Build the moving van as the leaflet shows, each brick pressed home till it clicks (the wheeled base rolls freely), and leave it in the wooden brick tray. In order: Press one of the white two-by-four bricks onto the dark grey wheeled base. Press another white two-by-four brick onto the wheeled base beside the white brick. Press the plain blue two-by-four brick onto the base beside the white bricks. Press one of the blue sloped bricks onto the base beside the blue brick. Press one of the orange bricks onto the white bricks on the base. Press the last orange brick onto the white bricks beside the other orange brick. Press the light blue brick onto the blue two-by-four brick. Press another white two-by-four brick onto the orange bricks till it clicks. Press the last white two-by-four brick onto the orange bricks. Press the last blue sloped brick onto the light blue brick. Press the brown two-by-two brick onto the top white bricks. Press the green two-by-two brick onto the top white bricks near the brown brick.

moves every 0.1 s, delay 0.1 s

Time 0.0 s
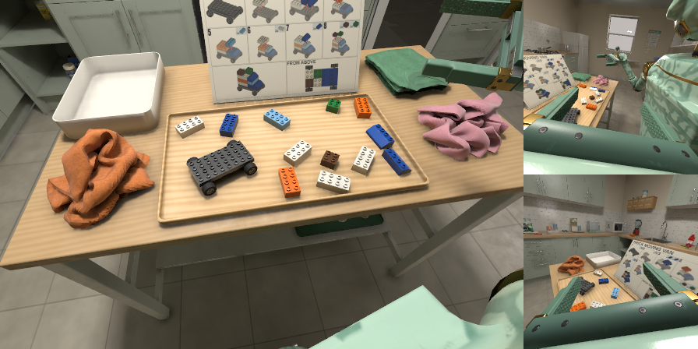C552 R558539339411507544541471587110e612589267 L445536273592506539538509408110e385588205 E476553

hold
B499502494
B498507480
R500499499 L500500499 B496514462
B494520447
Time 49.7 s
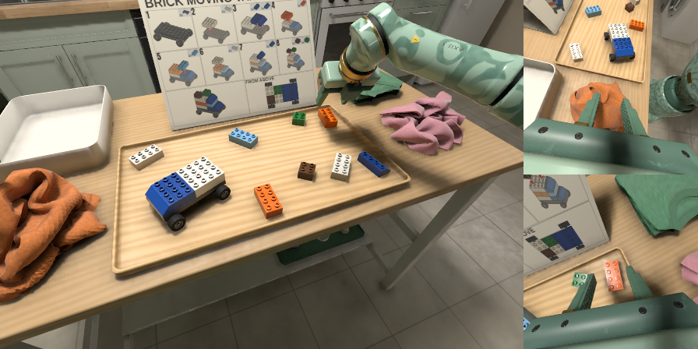C545 R541580392492584554599500515054e597543312 L408560306558579522535500406037e370540225 E479545

hold
hold
R500509502500500500486e499500500
R500518505
R501522504
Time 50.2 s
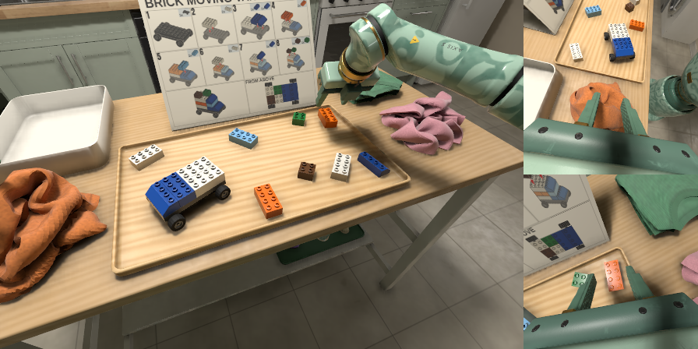C545 R541583393492584554599500514040e597544313 L408561306558579522535500406037e370540225 E479545

R500520501
R500514500
R500508499
R500503499
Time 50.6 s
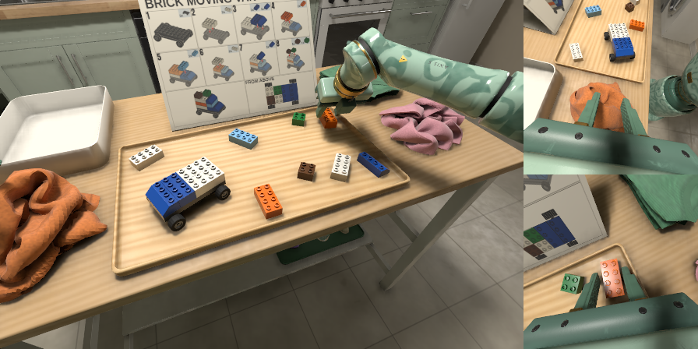C545 R541590394492584554599500515040e596546312 L408561306558579522535500406037e370540225 E479545

hold
hold
R500499500500500500476
hold
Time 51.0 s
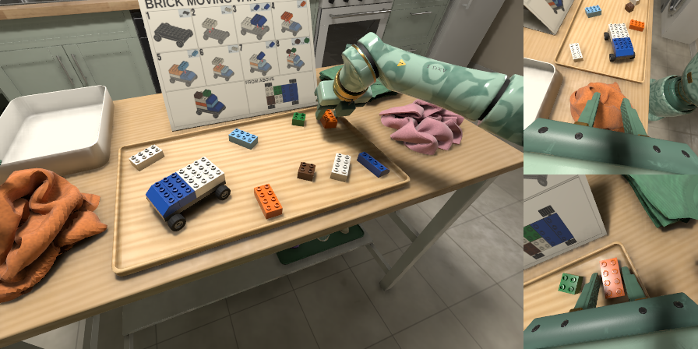C545 R541591394492584554599500515036e596547312 L408561306558579522535500406037e370540225 E479545

hold
R501500499
hold
hold
hold
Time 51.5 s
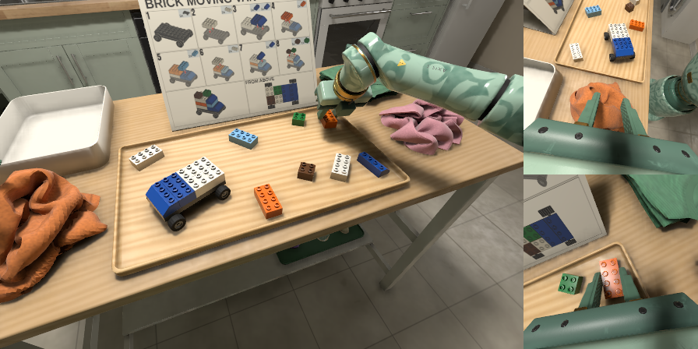C545 R541591394492584554599500515031e596547312 L408561306558579522535500406037e370540225 E479545

R498490497
R494479494500498500500
R483472485500495500500
R471472475500492500500
R460475465500490500500
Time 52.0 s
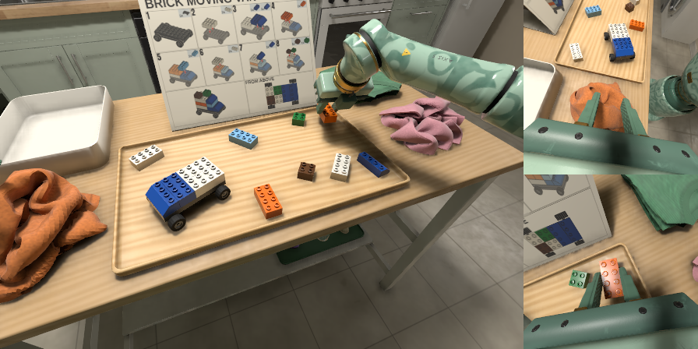C545 R536583390490584554598500519031e596543313 L408561306558579522535500406037e370540225 E479545

R452479459500489500500
R448484455500488500500
R447487454500487501500
R447490453499487501500
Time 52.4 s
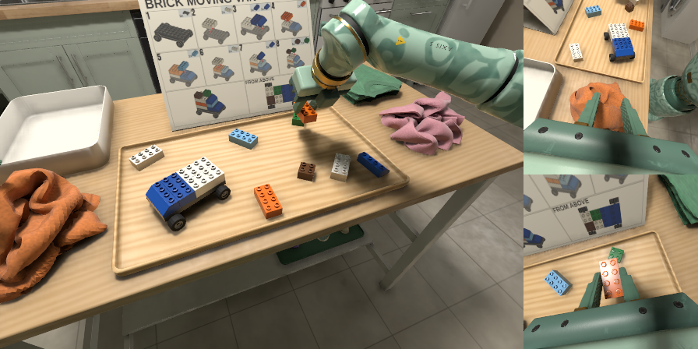C545 R517575373482583552594499534031e592540315 L408561306558579522535500406037e370540225 E479545

R446492453499487500500
R446495453499487500500
R446497453500487500500e465493512
R446498453500488500500
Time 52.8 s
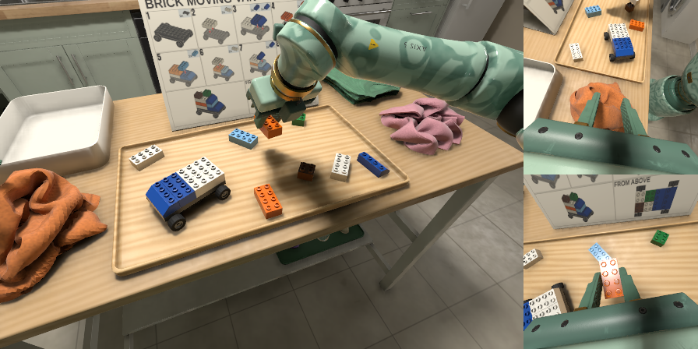C545 R495572354472584547586500551031e579538320 L408561306558579522535500406037e370540225 E479545

R447499454500488500500
R452501457500488501500
R459501463500490501500
R469501472499493500500
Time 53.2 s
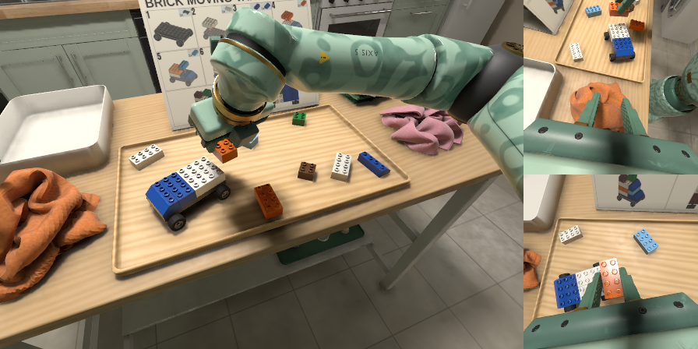C545 R474572335465584542576499565031e563536323 L409560306558579522535500406037e370540225 E479545

R478501481499495500500
R489501490
R497500496
R500499499
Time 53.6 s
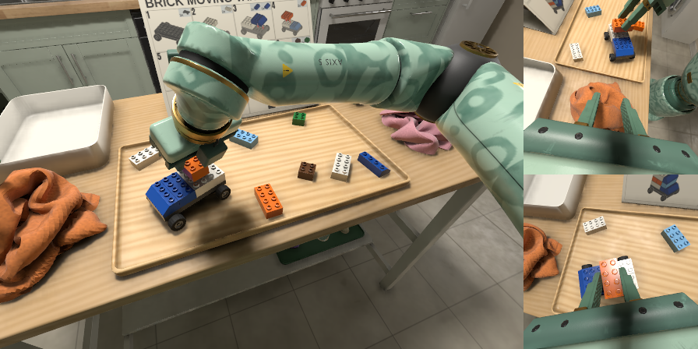C545 R466573328463584539573500569031e557536323 L409560306558579522535500406037e370540225 E479545

hold
hold
R500504500501499500500
R500509501
R500509500
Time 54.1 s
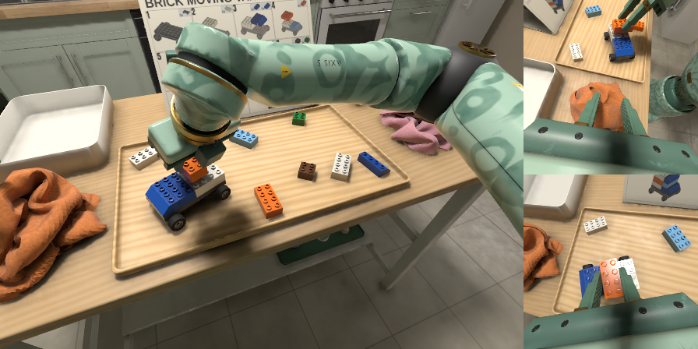C545 R466574328462584540572500569031e557537323 L409560306558579522535500406037e370540225 E479545

R500505500
hold
hold
hold
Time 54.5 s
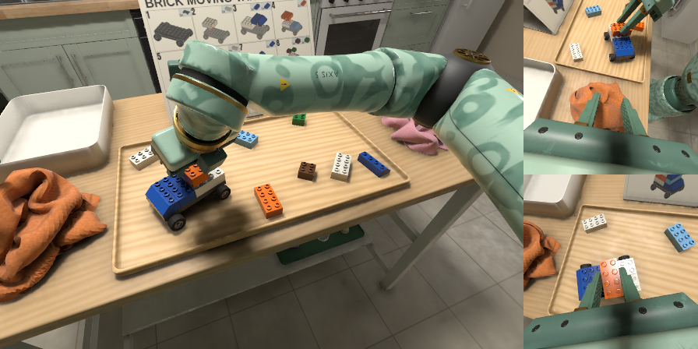C545 R466576329462584540572500570031e557538323 L409560306558579522535500406037e370540225 E479545

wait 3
R500500500
R500501500499500500500
R500502499
R500502499
R500501500
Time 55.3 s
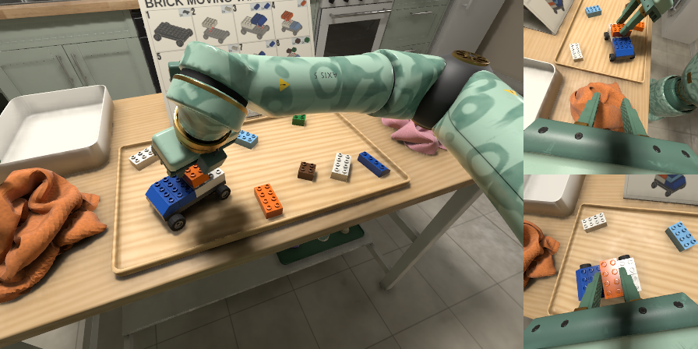C545 R466577329462584539572500570031e557539323 L409560306558579522535500406037e370540225 E479545

R500501501
R501501500
R501502499
R501505498
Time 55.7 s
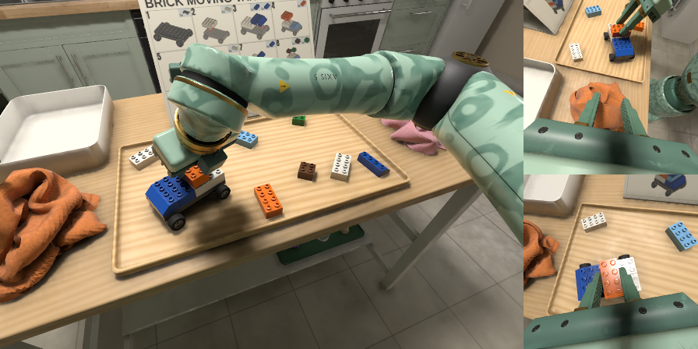C545 R466577329462584539572500570031e557539323 L409560306558579522535500406037e370540225 E479545

R501509499499500499500
R501513500498500498500
R501516500
R500516500
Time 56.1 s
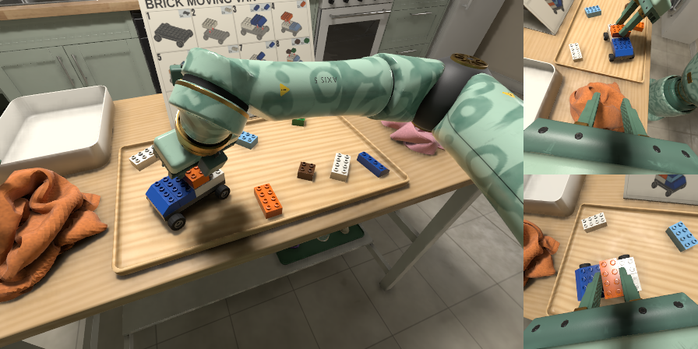C545 R466578329462584539572500570031e557540324 L408561306558579522535500406037e370540226 E479545

hold
R501508500
R501503500499500499500
R501501499
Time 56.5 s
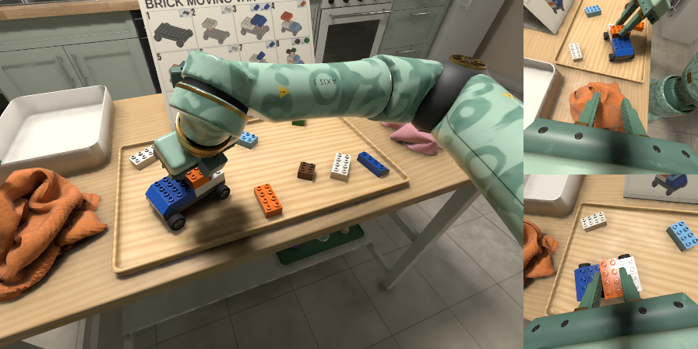C545 R466578329462584539572500570031e557540323 L409561306558579522535500406037e370540225 E479545

hold
R500501499
R500501499500500500500
hold
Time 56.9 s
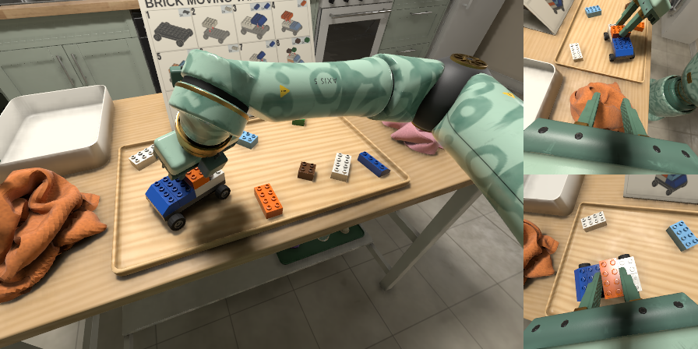C545 R466578329462584539572500570031e557540323 L409560306558579522535500406037e370540225 E479545

hold
R500499500
hold
hold
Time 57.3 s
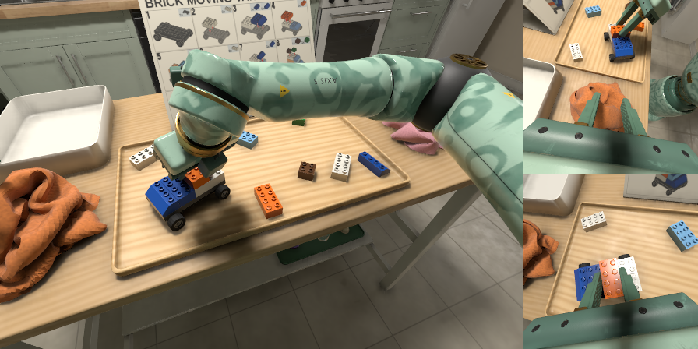C545 R466578329462584539572500570031e557539323 L409560306558579522535500406037e370540225 E479545

hold
R500500499500500500510
R501500499500500500507
R501499499 L501500499500500500540
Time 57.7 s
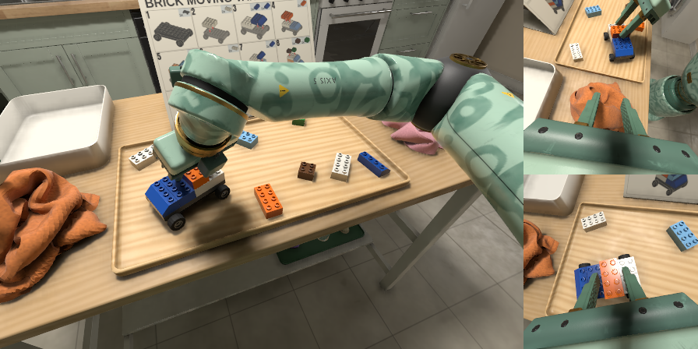C545 R466578329462584539572500570038e557539323 L409560306558579522535500406037e370540225 E479545

R501492499 L509500501500500500540
R501482500 L519501502500500500540
R511474504500497500500 L532502505500500500516
R524470508501494501500 L542503506
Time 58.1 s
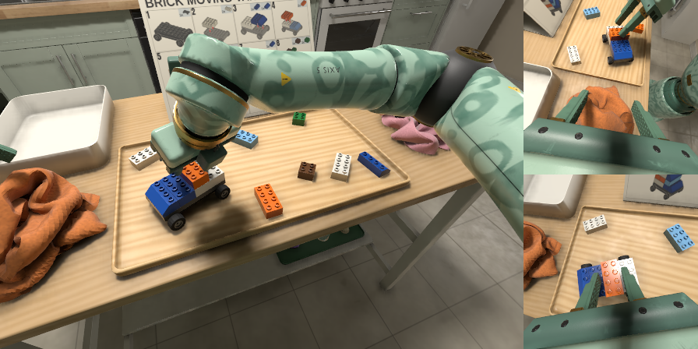C545 R467572329462584539571500571038e559536323 L416561307558579521535500406085e371541228 E479545

R538471513502491502500 L552504508
R549476516501490502500 L559505509500500499500
R555482519501489502500 L562507509
R557488520501489502500 L563508509
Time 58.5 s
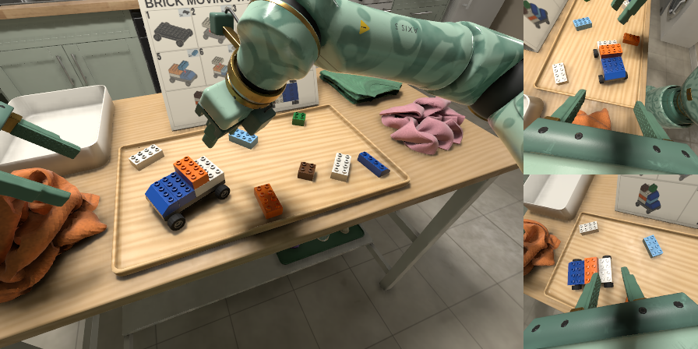C545 R486562336454582534560500580038e581535319 L439564311558579521535499406085e375544238 E479545

R557493520501489502500 L563509509501500499500
R557496520501490502500 L562510509
R553499518501490502500 L562511509
R547500516501491502500 L562513509500500499500
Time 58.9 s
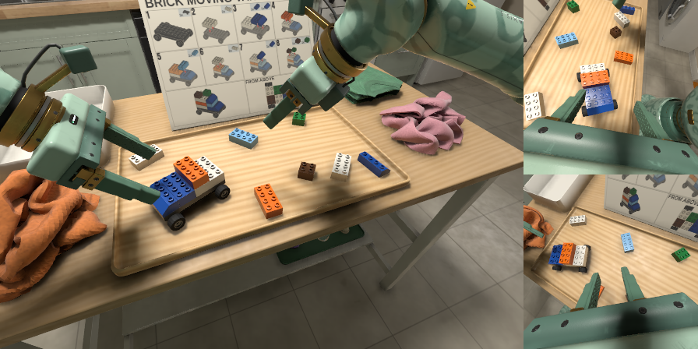C545 R509560344447580528548501588038e604539308 L465568316558579522535500406085e385547253 E479545

R537501512501493501500 L561516509
R526502509501495500500 L560518510501500499500
R514501505 L554519509501500499500
R506501502500499500500 L547519507
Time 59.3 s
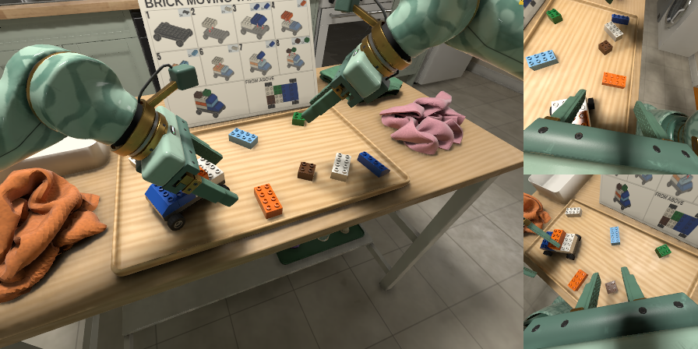C545 R521560349444579525541500591038e612540301 L489575320559578521535500406085e400550265 E479545

L535516506
L525513504
R499499499 L513507503
hold
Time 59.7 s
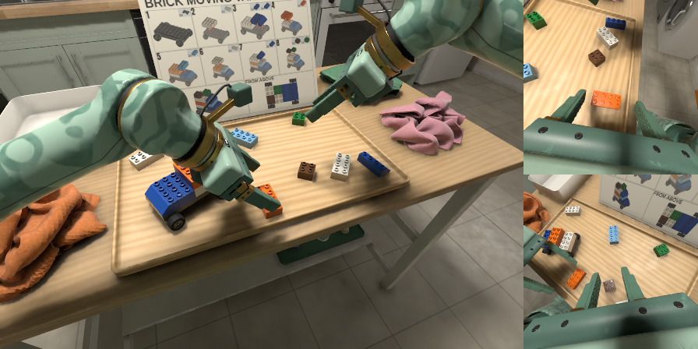C545 R521561349444579525540500591038e612540301 L501581321559578522535500406085e409553270 E479545

hold
L499500499
L500500499
hold
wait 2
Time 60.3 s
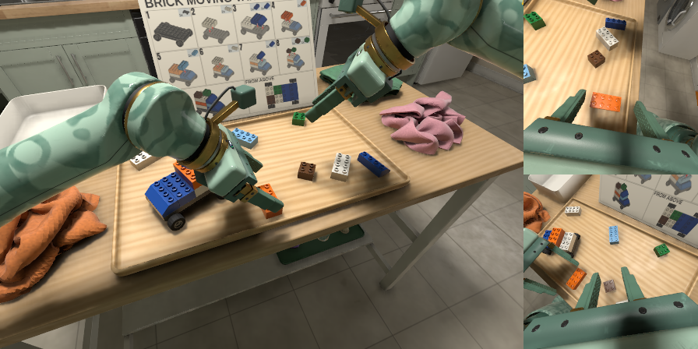C545 R521561349444579525540500591038e612540301 L501581322559578522535500406085e409553270 E479545

Le497489500
Le495479501
L500499499e495478501
Le497487500
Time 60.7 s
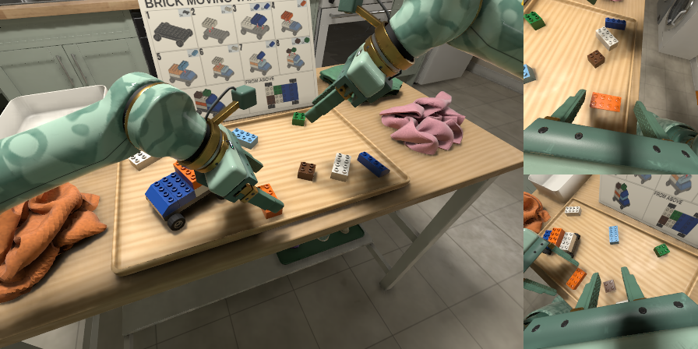C545 R521561349444579525540500591038e612540301 L501581322559578522535500406085e408547270 E479545

hold
hold
hold
L500501501500500500486
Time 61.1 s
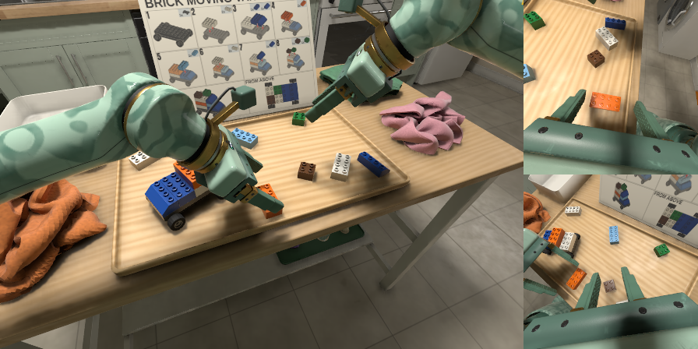C545 R521561349444579525540500591038e612540301 L501581322559578522535500406085e407546270 E479545

L503508503500499499500
L505517506499498499500
L504521505499498500500
L501519502
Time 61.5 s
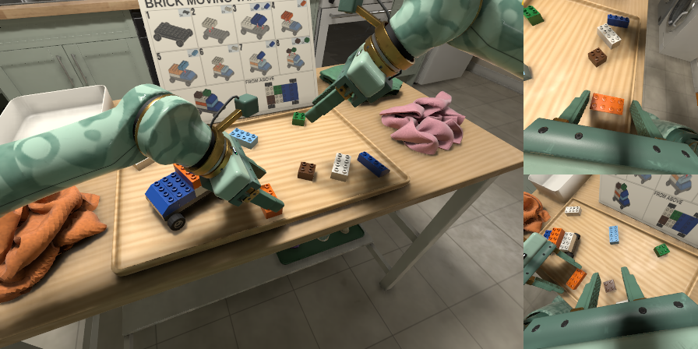C545 R521561349444579525540500591038e612540301 L502587324559578522537499407071e409549271 E479545

L500513499
L500509499
hold
hold
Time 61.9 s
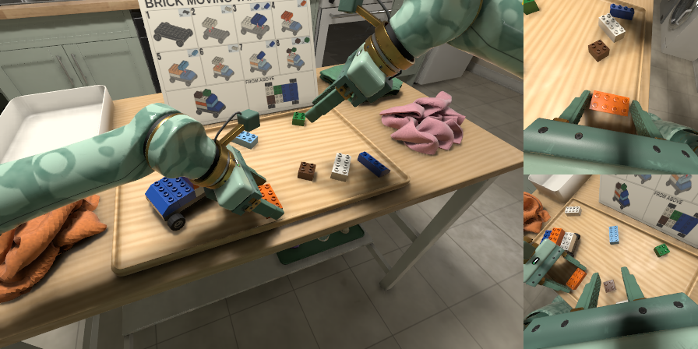C545 R521561349444579525540500591038e612540301 L502592324559578523537499407071e409552270 E479545

hold
L500499499500500500476
hold
hold
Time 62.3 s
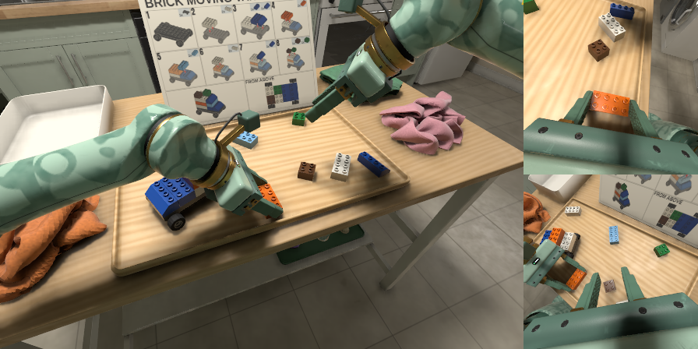C545 R521561349444579525540500591038e612540301 L502591323559578523537499407062e409552270 E479545

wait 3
L499491500
L498482500501498500500
L493471500501495500500
L486466501500492500500
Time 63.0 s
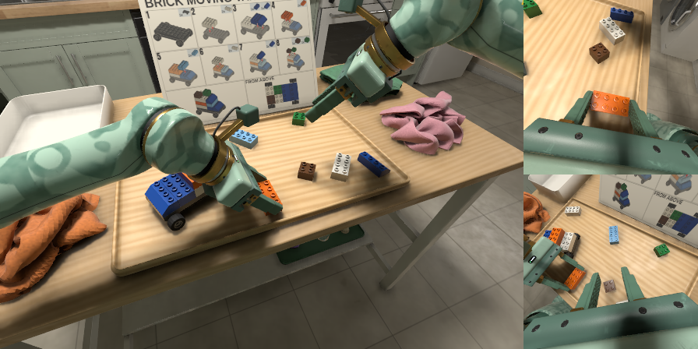C545 R521561349444579525540500591038e612540301 L502587324558578524539500408062e408548270 E479545

L475462503499489500500
L466464504499488500500
L456471506500487500500
L451481507500487500500
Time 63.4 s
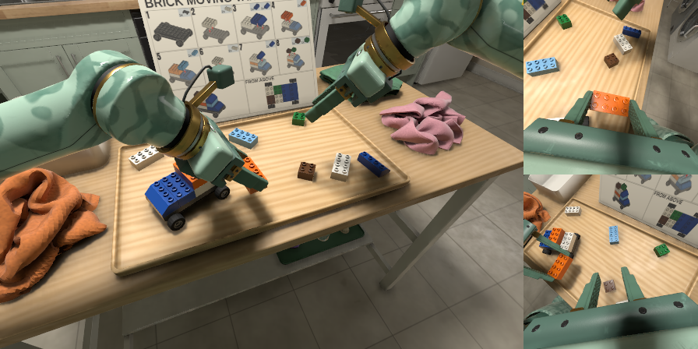C545 R521561349444579525540500591038e612540301 L490572325554578533553499415062e399540265 E479545

L453490506500488500500
L459497505500489501500
L468501504500492501500
L477502503500494500500
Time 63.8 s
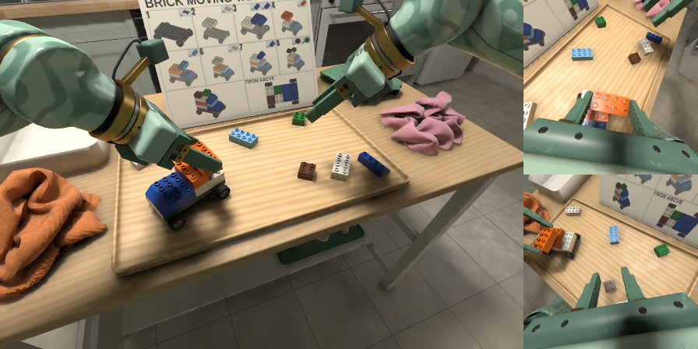C545 R521561349444579525540500591038e612540301 L471568328547578542567500425062e390539258 E479545

L488501502
hold
L500500500500500501500
hold
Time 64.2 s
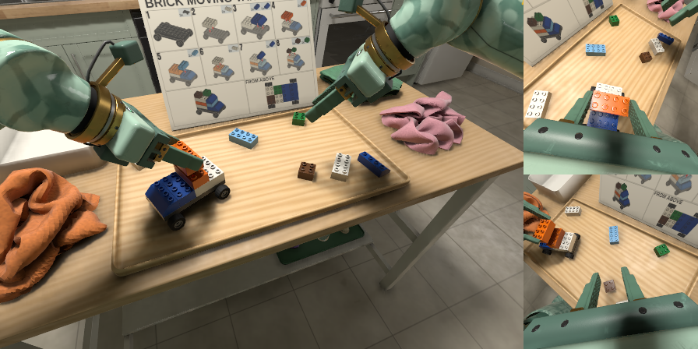C545 R521561349444579525540500591038e612540301 L467569329546578543569499428062e389539256 E479545

hold
hold
L504501503
L508503507
L512505512500499500500
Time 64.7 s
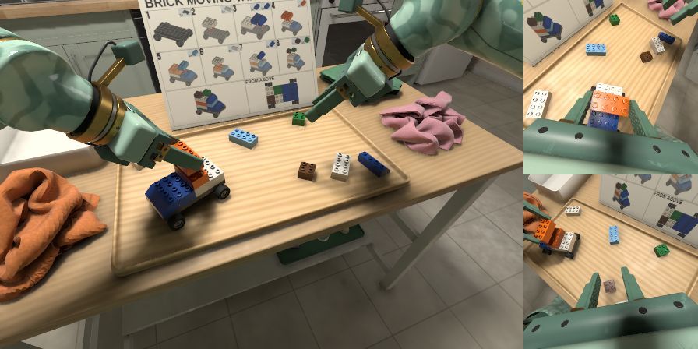C545 R521561349444579525540500591038e612540301 L468569330545578543569500428062e390539258 E479545

L514505514
L513505513
L510505511
L505509506
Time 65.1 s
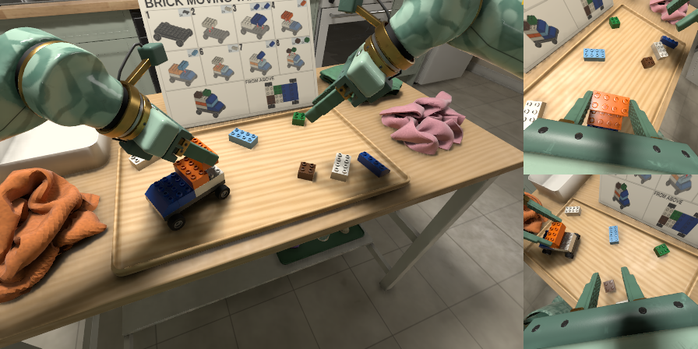C545 R521561349444579525540500591038e612540301 L473572335545578543570500428062e396540263 E479545

L501513501
L499511498
L499506498
L500503498
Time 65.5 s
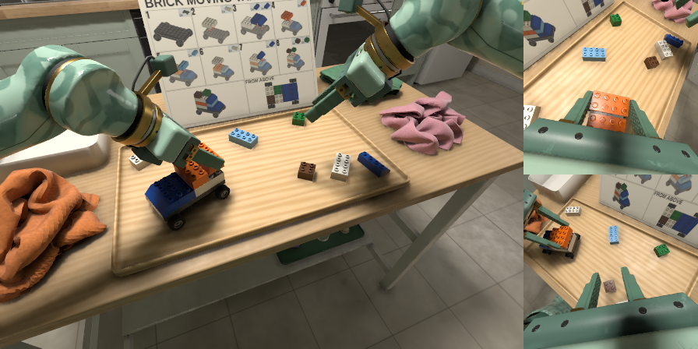C545 R521561349444579525540500591038e612540301 L474576336545578544570500428062e396543263 E479545

L500501499
hold
hold
hold
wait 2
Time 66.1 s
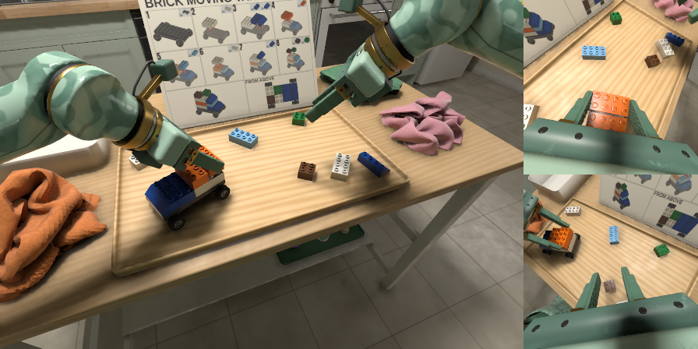C545 R521561349444579525540500591038e612540301 L474577336545578544570500428062e396543263 E479545

hold
L499499498500499500500
L498499497
L499500497
L500502498
L500502500
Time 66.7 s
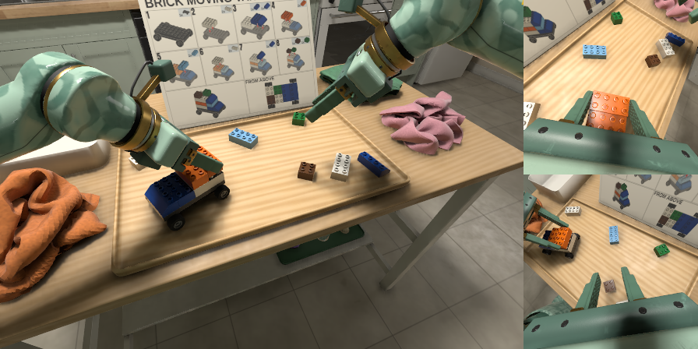C545 R521561349444579525540500591038e612540301 L473577335544578544571500429062e395543262 E479545

L499501500
L500501499
L501501498
L502503498
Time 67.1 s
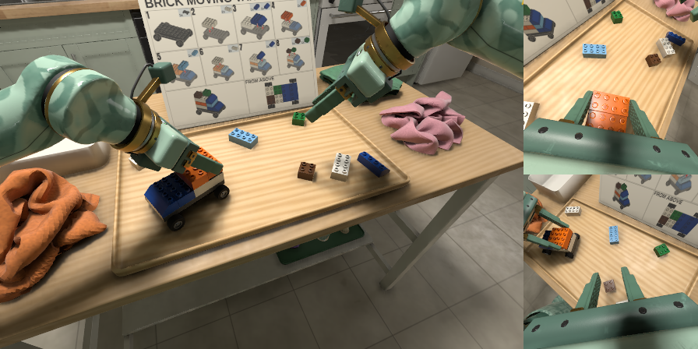C545 R521561349444579525540500591038e612540301 L473578335545578544571500429062e395543262 E479545

L502506499499500500500
L502509499
L501511498498500501500
L501514498497500501500
